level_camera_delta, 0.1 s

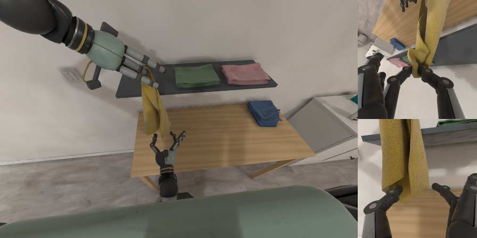R -75 520 299, -15 -9 99, 99 0 15, 61, tips 0 -40 145, 23 101 131, 0 39 147, -23 101 131. L -114 206 347, 53 73 42, -75 17 64, 0, tips 0 7 144, 23 -78 145, 0 -5 148, -23 -78 145. Base. Head -6 52. Camera 765, 0 79 61, 100 0 0

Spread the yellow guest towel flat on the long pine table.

R500500500500500500490t500505500i500502498m500495500r500502498 L500500500500500500500t500475486i500500500m500541470r500500500 B500500500 E500499
